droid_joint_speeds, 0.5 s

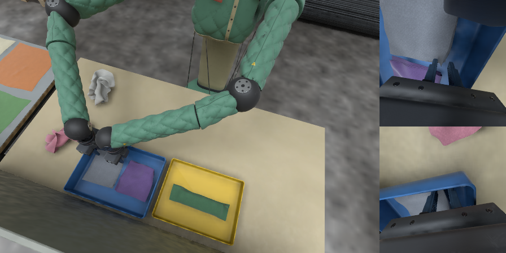R joints 78 48 -93 83 78 -71 -52, 902 -370 27, 12 0 -99, -99 2 -12, 26. L joints 82 -4 -102 57 83 -72 -27, 900 -246 29, 12 0 -99, -99 1 -12, 26. Torso joints 718. Base. Camera 988 84 847, -39 -9 -92, -31 95 4

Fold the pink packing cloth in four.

[0.02, -0.02, 0.01, -0.03, 0.13, -0.18, -0.05, 0.79, -0.02, -0.01, 0.07, -0.05, 0.14, -0.15, -0.10, 0.79, 0.000, 0.000, 0.000, 0.000]
